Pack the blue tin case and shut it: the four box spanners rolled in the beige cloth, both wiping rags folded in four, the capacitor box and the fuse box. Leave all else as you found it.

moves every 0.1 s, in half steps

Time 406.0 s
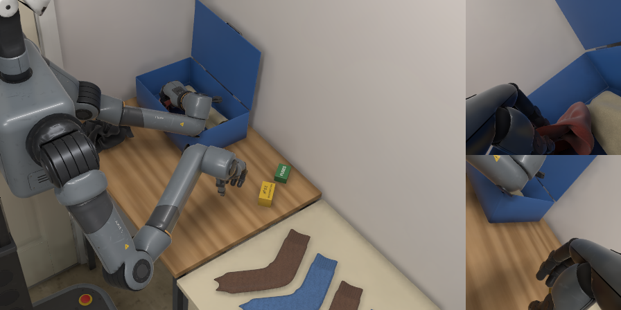C545 R515831547500600500539500592030t517524624i526570625m506571624r485570621e460799451 L472841649476588540552546429000t515465625i524450625m506449625r487452622e412793586

L503504494
L500500498500500500500
hold
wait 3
L503504496498500500500
L505506493494500497500
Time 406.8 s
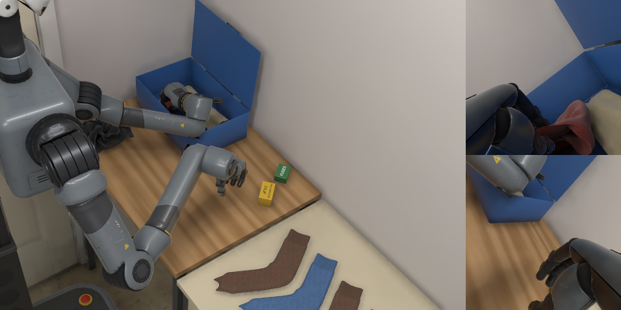C545 R515831547500600500539500592030t517524624i526570625m506571624r485570621e460799451 L473842648476589539552546428000t515465625i524450625m506449625r487452622e413792585

L510508488491500494500
L513512484489500492500
L513512484489498492500
L513512486489498494500
L513512484489500494500
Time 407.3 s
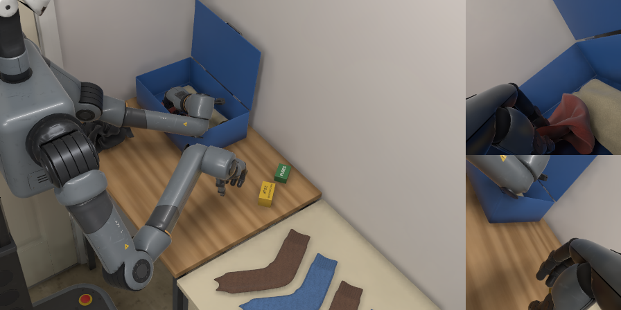C545 R515831547500600500539500592030t517524624i526570625m506571624r485570621e460799451 L476845644481593530555536425000t515465625i524450625m506449625r487452622e415791584

L513512484487500492500
L513512484489500492500e504498503
L513512484491500494500e505496505
L513512484491498496500e508494503
L513512482491498496500e508494501
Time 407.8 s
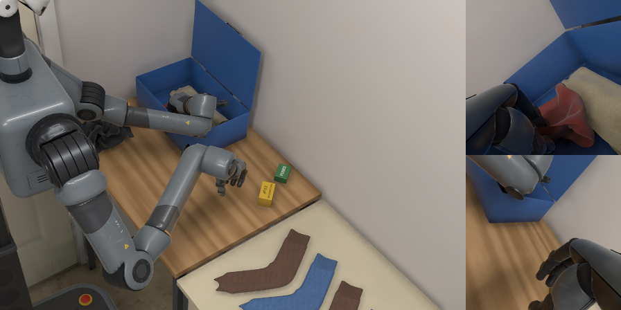C545 R515831547500600500539500592030t517524624i526570625m506571624r485570621e460799451 L480849639486597521557525422000t515465625i524450625m506449625r487452622e416791584

L511508486492500497500e506494501
L508506489e504496501
L503504494498500498500
hold
L500500500498500500500
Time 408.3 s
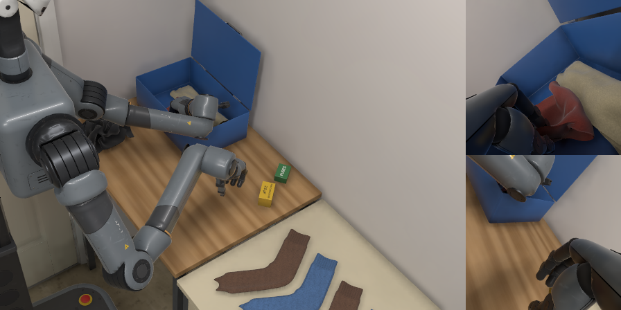C545 R515831547500600500539500592030t517524624i526570625m506571624r485570621e460799451 L481850637488598517558521421000t515465625i524450625m506449625r487452622e417790584

hold
hold
hold
L503500496498500498500
L505502493496500497500
L510506490495500495500
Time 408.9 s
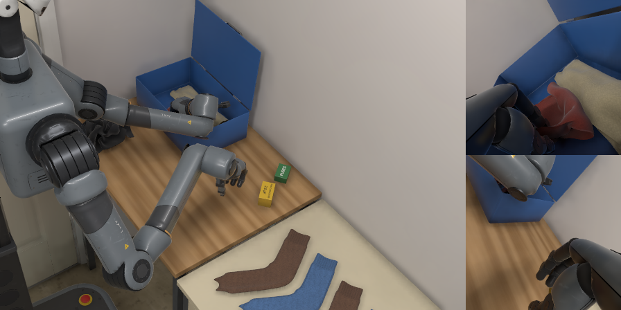C545 R515831547500600500539500592030t517524624i526570625m506571624r485570621e460799451 L482851636489598515558519421000t515465625i524450625m506449625r487452622e417790584

L513508486493500495500
L513508486491500494500e501496504
L511508486491500494500e499498508
L511508486493500495500e499500504
L511508486493500495500e500500502
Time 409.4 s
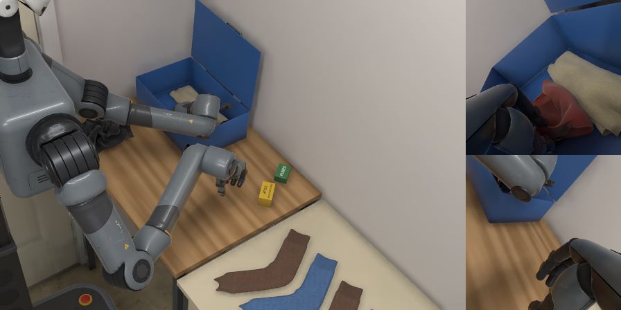C545 R515831547500600500539500592030t517524624i526570625m506571624r485570621e460799451 L486853632494600508558510419000t515465625i524450625m506449625r487452622e418789584

L508506487493500495500e499498504
L508504491495498495500e499498504
L503504494
L500502498498500500500
hold
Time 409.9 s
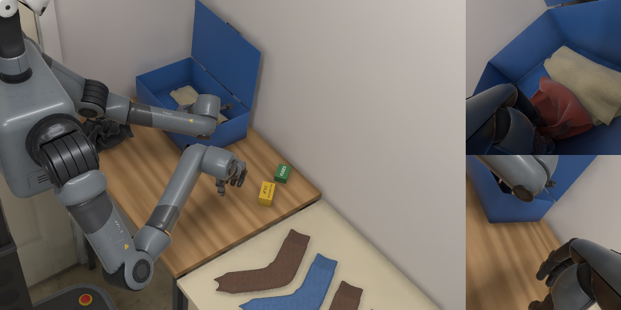C545 R515831547500600500539500592030t517524624i526570625m506571624r485570621e460799451 L487854630497600504559505420000t515465625i524450625m506449625r487451622e418789585

hold
L502500498t505469487i499515493m500508495r500499500
Lt503486494i500499499m500496498r499490501
L503500496t502506499i501486501m500487500r498481500
L503498496498500498500t502515499i501485499m500483500r498480499
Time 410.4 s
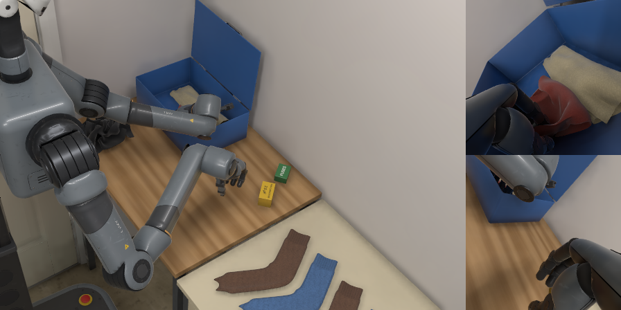C545 R515831547500600500539500592030t517524624i526570625m506571624r485570621e460799451 L488854629497600504559505419006t516464623i524442625m506441625r486439622e418789584

L503498496t501518500i502481499m500485499r499485499
L501498496t500512500i501488499m500489499
L503498496498500500500t500504500m500495500
L503498496i500499500
L503498494
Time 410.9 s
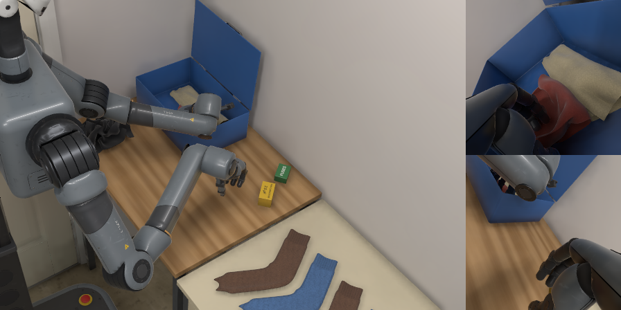C545 R515831547500600500539500592030t517524624i526570625m506571624r485570621e460799451 L488854628498600502559503419035t517479624i526427624m506428625r485428621e418789584

L503498494498500498500
L503498496
hold
hold
L500490500
L500480500
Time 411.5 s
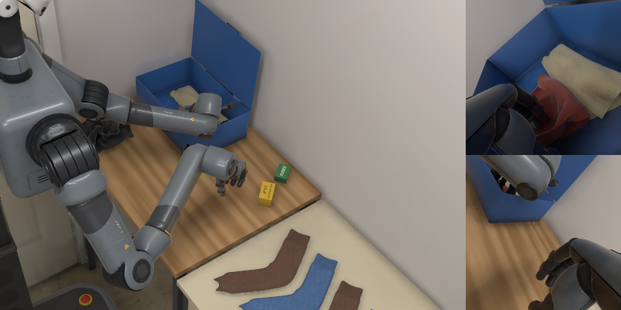C545 R515831547500600500539500592030t517524624i526570625m506571624r485570621e460799451 L489853627499600502559502419035t517479624i526428624m506428625r485428621e418789584

L500472502
L499464504498500500500
L499460504
L497462504
L498460502
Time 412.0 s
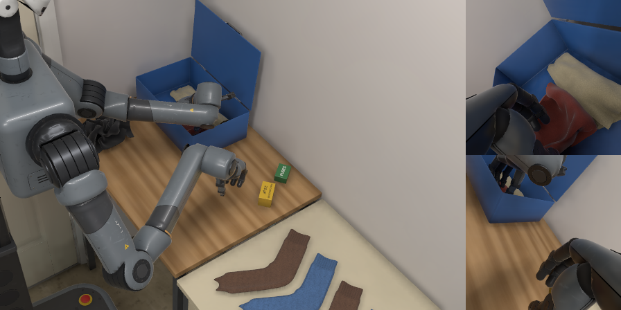C545 R515831547500600500539500592030t517524624i526570625m506571624r485570621e460799451 L489843628499600501559501419035t517479624i526428624m506428625r485428621e416790585

L500462502498500498500
L500470502
L500478502
L500488502
L500496500
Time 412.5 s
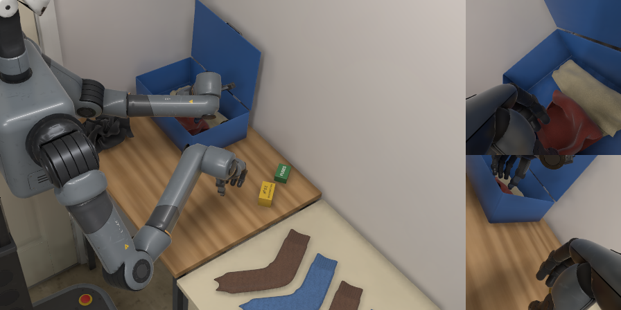C545 R515831547500600500539500592030t517524624i526570625m506571624r485570621e460799451 L489836628501600500559500419035t517479624i526428624m506428625r485428621e415791586

hold
hold
L500486502507502497500
L499474506512504492500
L499462508516508489500
L499452508519512485500
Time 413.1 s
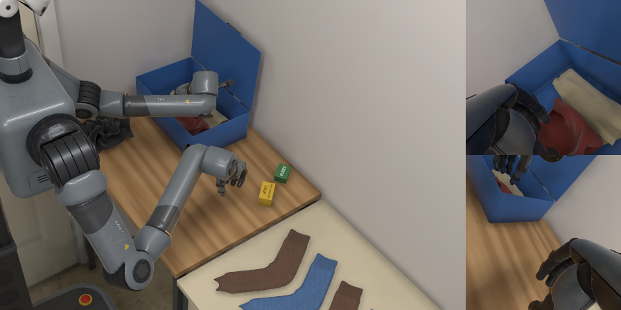C545 R515831547500600500539500592030t517524624i526570625m506571624r485570621e460799451 L489831629506600508556503417035t517479624i526428624m506428625r485428621e412793587

L497446506515518484500e460518517
L495446505510522488500e460514521
L495454503508520489500e469510517
L498466502505516493500
L500482500
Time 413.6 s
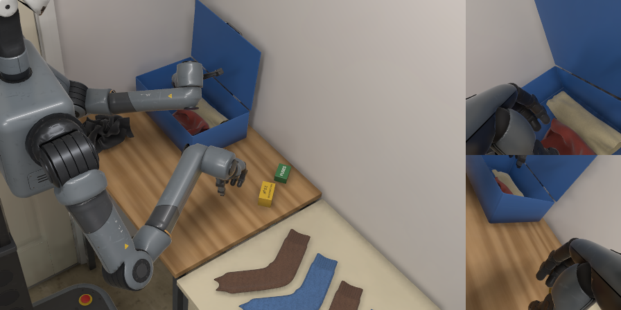C545 R515831547500600500539500592030t517524624i526570625m506571624r485570621e460799451 L488818631519597515542506409035t517479624i526428624m506428625r485428621e403796591

L500494500500502498500
hold
hold
hold
L500502500498504502500
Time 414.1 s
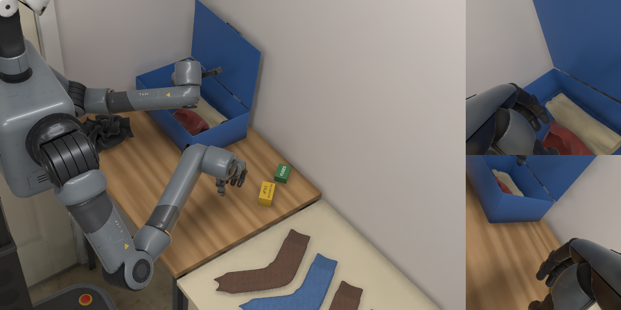C545 R515831547500600500539500592030t517524624i526570625m506571624r485570621e460799451 L488817631520597515541505409035t517479624i526428624m506428625r485428621e402797591

L500504498495512503500
L499506496493522507500e488508500
L495508493488534508500
L495508493486546510500e474512497
L491504494488554510500e468512494
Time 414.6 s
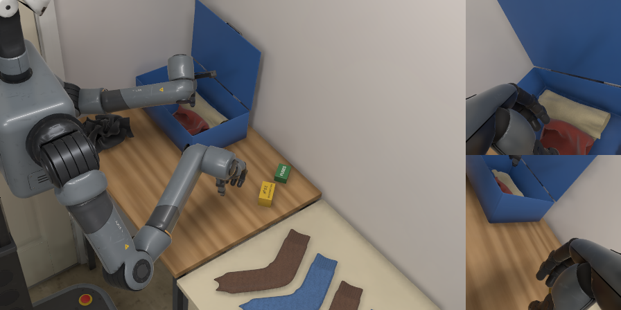C545 R515831547500600500539500592030t517524624i526570625m506571624r485570621e460799451 L487819629514599500510498401035t517479624i526428624m506428625r485428621e398799592

L489502492492560511500e464514496
L487498494496566509500e460516497
L485492495501568506500e460516495
L482486497506564503500e458512495
L482484499510558502500e462510495
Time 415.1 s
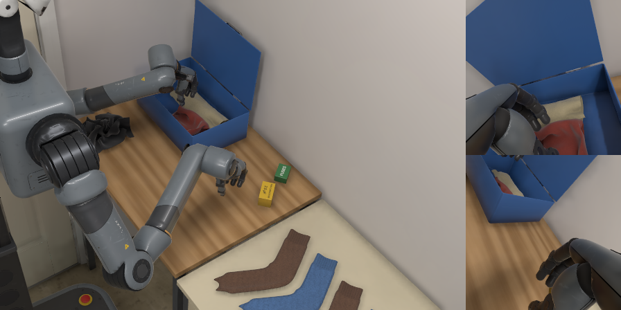C545 R515831547500600500539500592030t517524624i526570625m506571624r485570621e460799451 L483817627505600495452498412035t517479624i526428624m506428625r485428621e387802590

L484482501512552502500e467508494
L485484503512544500500e472506495
L489486502510534500500e478506496
L491490503508522499500e486504498
L496494501504510499500
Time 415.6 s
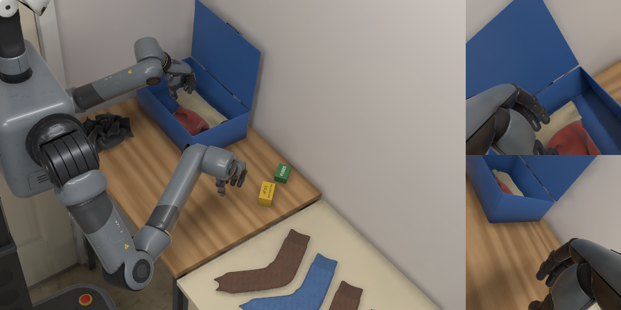C545 R515831547500600500539500592030t517524624i526570625m506571624r485570621e460799451 L480814628504600503426505433035t517479624i526428624m506428625r485428621e380804589

L498500500502502500500
L500500500
hold
hold
B497500500
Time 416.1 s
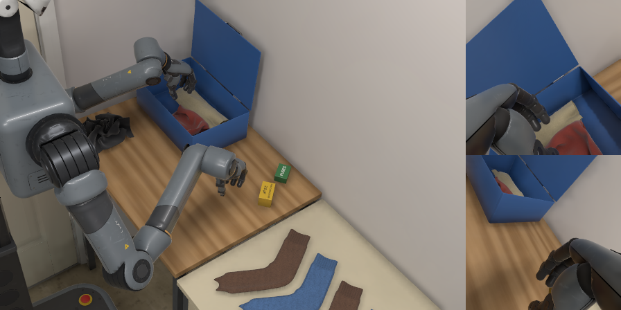C545 R515831547500600500539500592030t517524624i526570625m506571624r485570621e460799451 L480814628504600504426505433035t517479624i526428624m506428625r485428621e380804590

B485500500
B470500500
B457500500
B450500500
B450500500
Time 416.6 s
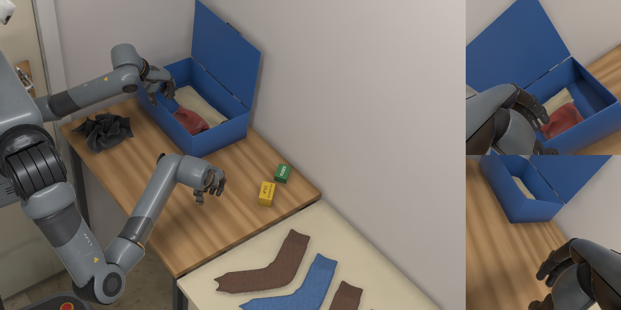C545 R500831538500600500539500592030t517524624i526570625m506571624r485570621e445799442 L465814618504600504426505433035t517479624i526428624m506428625r485428621e365804580

B457500500
B470500500
B487500500
hold
hold
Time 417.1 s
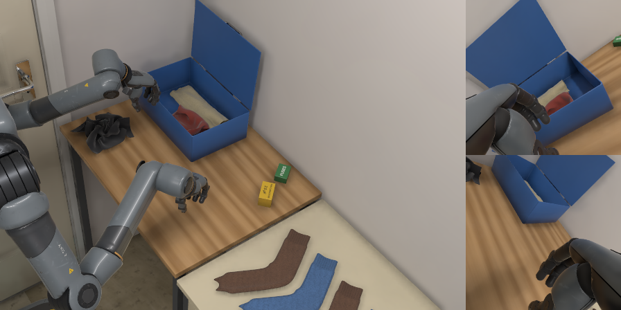C545 R489831530500600500539500592030t517524624i526570625m506571624r485570621e434799434 L454814611504600504426505433035t517479624i526428624m506428625r485428621e354804573

hold
hold
hold
hold
hold
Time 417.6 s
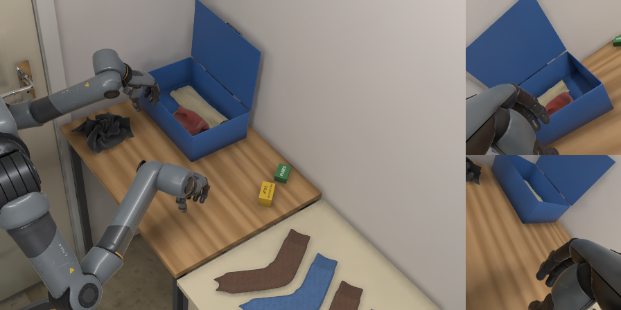C545 R489831530500600500539500592030t517524624i526570625m506571624r485570621e434799435 L454813611504600504426505433035t517479624i526428624m506428625r485428621e354804573

hold
hold
R484500511500498500500t500497500i500502500m500502500r500503500 L495500503
R467502527500494500500t500493500i501507500m500507500r499507500 L492502509
R452504540500490500500m500506500 L489504514500498500500
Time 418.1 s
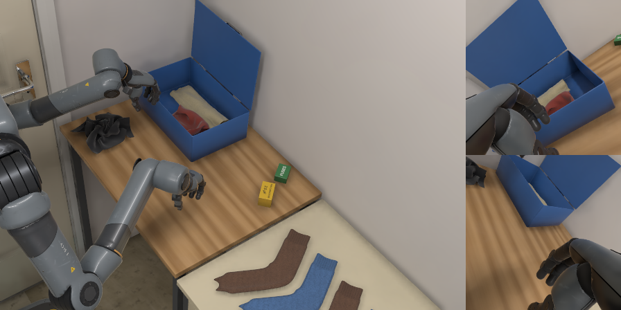C545 R485831534500600500536500593038t517520624i526574625m506574624r485574621e433800436 L453814612504600504426505433035t517479624i526428624m506428625r485428621e354804573

R442506551500488500500 L489506518498498502500
R438506554500488500500 L489506518498498502500
R435506556500488500500 L489504516
R436506554500488500500 L487506516500498500500
R436506554500488500500 L487506518
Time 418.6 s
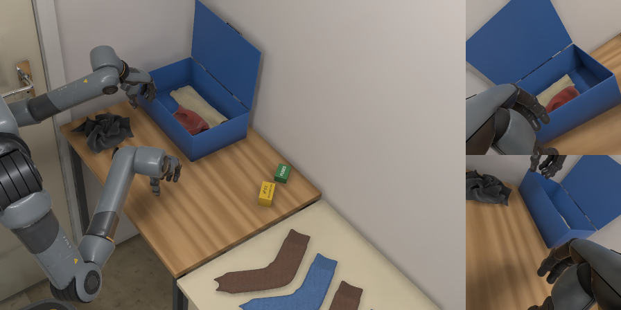C545 R468833549500600500525500597044t517517624i526577625m506577624r485577621e432802444 L450816617503600503427504431035t517479624i526428624m506428625r485428621e352804574

R438506554500488500500 L489506518498498502500
R438506554500488500500 L489506518498498502500
R438508554500488500500 L489506518500498502500
R437508556500488500500 L487506518500498502500
R437512556500488500500 L487506518
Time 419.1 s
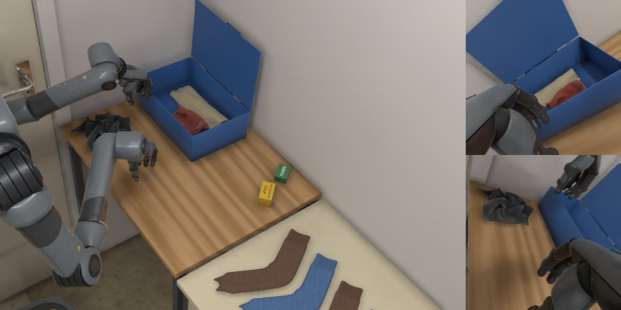C545 R450835565500600499514501599044t517517624i526577625m506577624r485577621e430804455 L447817622501600501429502430035t517479624i526428624m506428625r485428621e350804575

R440512554502488500500 L487506518500498500500
R442514555502488500500e509494538 L487506518498496500500
R441516557500490500500e532486538 L489504516498496502500
R442518555500490500500e539480542 L489504516
R446518553502490500500e537478543 L489506516
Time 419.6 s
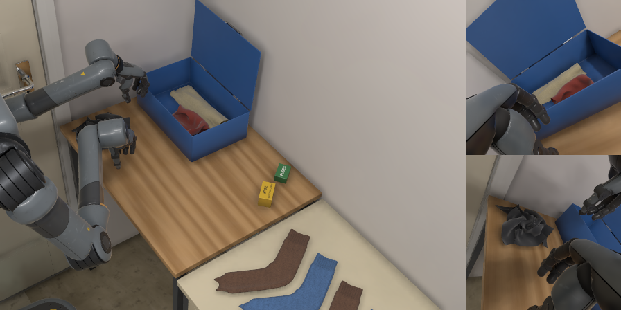C545 R434840580501600499503500600044t517517624i526577625m506577624r485577621e435802466 L443819627501600500430501428035t517479624i526428624m506428625r485428621e349804576

R454514545502492500500e531478540 L489506514500498500500
R466510533502494502500e523480530 L492502511
R483506515e513488517 L497500506
R495502503
R500500498500500500500
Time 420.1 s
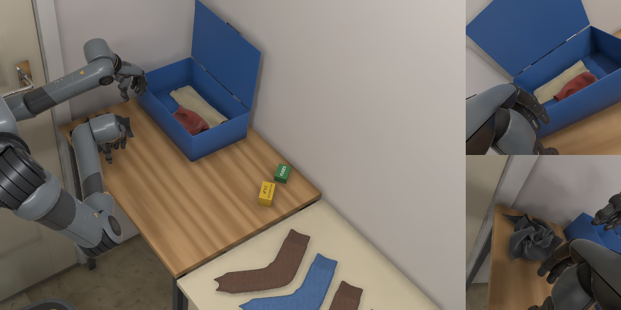C545 R428842586500600500500500600044t517517624i526577625m506577624r485577621e440798473 L442820629501600500431501428035t517479624i526428624m506428625r485428621e348803576

hold
R498500502
R493502507504496501500
R488506512508492501500
R480510519512488502500
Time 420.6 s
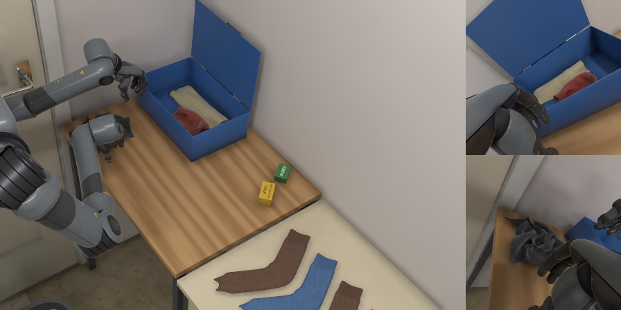C545 R426843588499600504496496600044t517517624i526577625m506577624r485577621e440798473 L442820629501600500431501428035t517479624i526428624m506428625r485428621e348803577

R475512524516486503500
R475512528516484503500
R475514528516484503500
R475512528516484503500
R475514526516484501500
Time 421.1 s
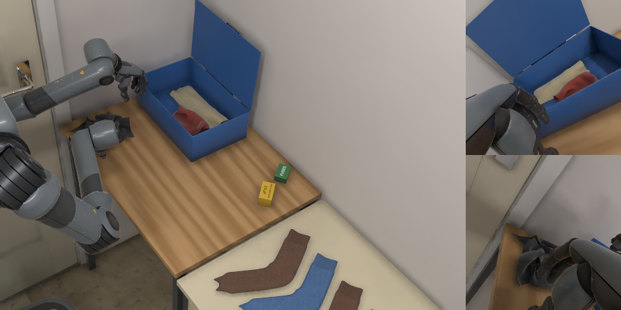C545 R418846597496598518481481596044t517517624i526577625m506577624r485577621e438798476 L442820629501600500431501428035t517479624i526428624m506428625r485428621e348803576

R475516524518484501500
R477518524516486503500
R484526520510490502500
R490534512
R495532507
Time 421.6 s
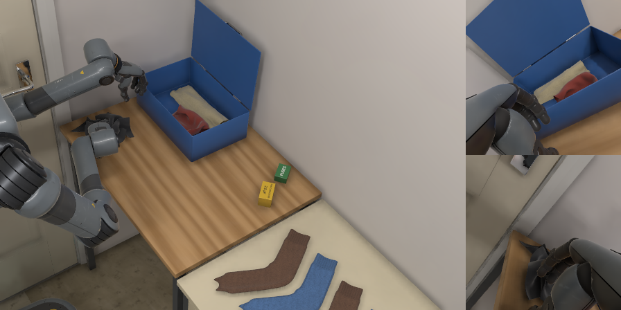C545 R414853602493596527473472592044t517517624i526577625m506577624r485577621e437797480 L442820629501600500431501428035t517479624i526428624m506428625r485428621e348803576

R495524505
R498512502
hold
hold
R500502500t500499500
hold
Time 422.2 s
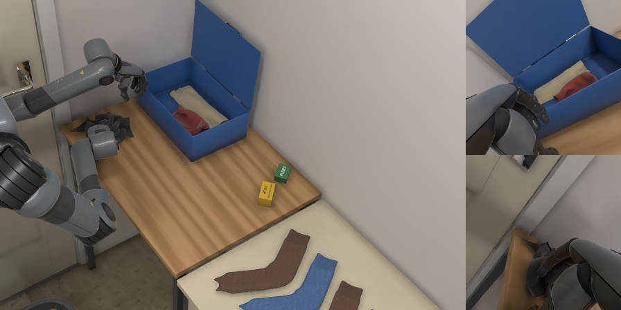C545 R413855603493596527473472592043t517517623i526577625m506577624r485577621e436797482 L442820629501600500431501428035t517479624i526428624m506428625r485428621e348803576

R500502502496498499500
R499502504494496499500
R499502506492492497500t500498500
R499502508491490496500
R498500510491488496500
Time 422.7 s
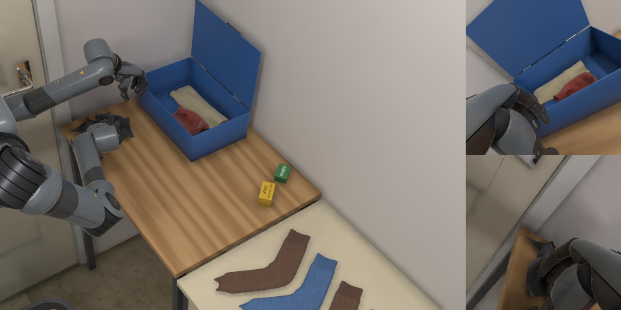C545 R413856604493598519466480592045t517516623i526577625m506577624r485577621e438794486 L442820629501600500431501428035t517479624i526428624m506428625r485428621e348803576

R496500509491488496500
R496500509491488496500
R497500508489490496500t500501500
R499502506487492496500
R497506504487496496500
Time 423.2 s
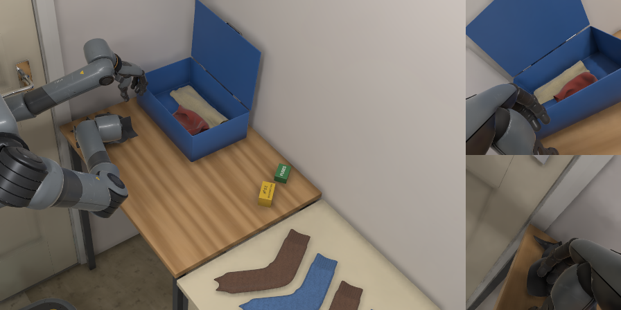C545 R412857605496600508457491590044t517516623i526577625m506577624r485577621e441787495 L442820629501600500431501428035t517479624i526428624m506428625r485428621e348803576

R500506502489498494500e502482523
R500504500493498495500
hold
hold
R500502502t500502500i500497500m500498500r500497500e503490509
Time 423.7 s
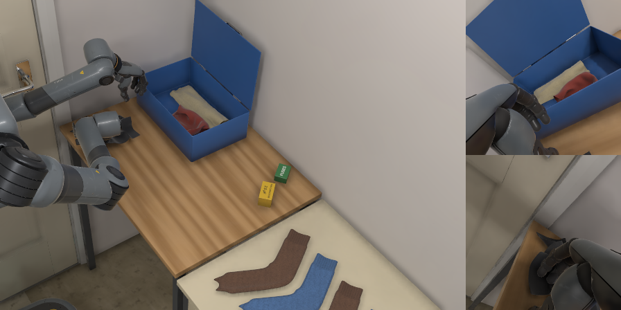C545 R412857605499600504456496590044t517517623i526577625m506577624r485577621e441785499 L442820629501600500431501428035t517479624i526428624m506428625r485428621e348803577

R497504504t500505500i500495500m500496500r500495500e504486513
R497504506m500496500r500495500e504488511
R497504506i500495500m500496500r500494500e504490511
R497504506t500504500i500495500m500496500r500494500e502490511
R497504508t500505500i500495500m500496500r501494500e500490510
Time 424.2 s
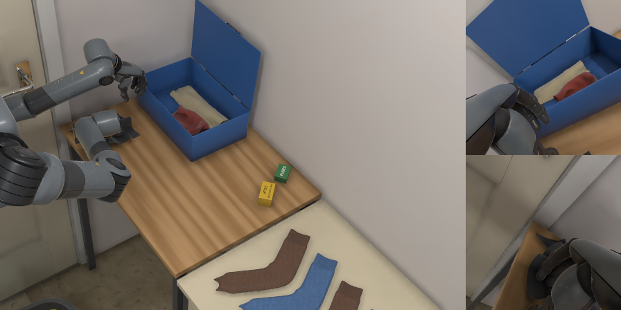C545 R411857607499600503456497590035t517519624i526569625m506571624r486568621e442781501 L442820629501600500431501428035t517479624i526428624m506428625r485428621e348803576

R497504508502500502500i500495500m500496501r501494500e501492508
R497504506t500505500i500495500m500496501r501494500e501492508
R499504506t500506500i500495500m500496501r501494500e501490508
R499504506t500506500i500495500m500495500r501494500e501490508
R497504506t500507500i500495500m500495500r501494500e501492508
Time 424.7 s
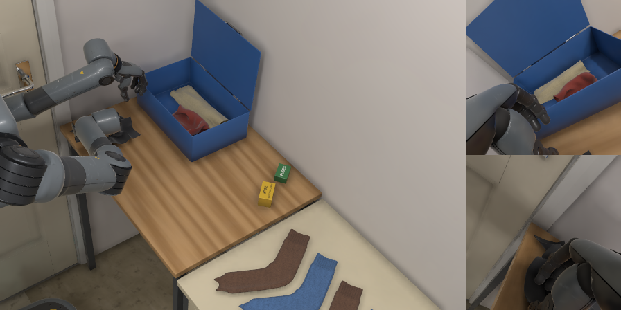C545 R411857608498600504456496590023t516524624i525562625m506564625r486559621e443778504 L442820629501600500431501428035t517479624i526428624m506428625r485428621e348803576

R497504506t501507500i500495500m500495500r501494500e501492508
R497504506502500500500t501507500i499495500m500495500r501494500e499490508
R497504508t501508500i499494500m500495500r501494499e498490510
R497504506t500508499i499494500m500495500r501494499e498490510
R497504506t500509499i499494500m500495500r500495500e499492508
